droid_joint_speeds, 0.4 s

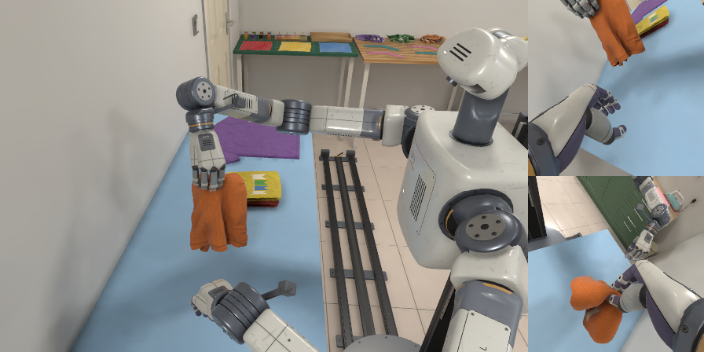R joints 85 15 -57 62 98 -104 -63, 593 -57 282, 6 -13 -99, -39 91 -14, 0, tips 15 37 125, 22 51 126, 4 50 126, -13 47 121, -28 49 110. L joints 56 62 -57 106 92 -53 -24, 539 215 132, 7 -12 -99, -53 84 -14, 33, tips 14 -23 124, 21 -71 125, 4 -71 125, -13 -72 122, -28 -73 109. Torso joints 653. Base. Camera 424 711 816, 5 -83 -55, -100 -7 1

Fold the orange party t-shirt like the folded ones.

[0.20, 0.00, -0.39, -0.11, 0.25, -0.13, -0.65, 1.00, 0.000, 0.000, 0.000, 0.000, 0.000, 0.000, 0.000, 0.000, 0.000, 0.000, 0.000, 0.000, 0.000, 0.000, 0.000, 0.02, 0.01, -0.05, -0.01, 0.01, 0.03, -0.01, 0.65, 0.000, 0.000, 0.000, 0.000, 0.000, 0.000, 0.000, 0.000, 0.000, 0.000, 0.000, 0.000, 0.000, 0.000, 0.000, 0.005, 0.000, 0.000, 0.000]
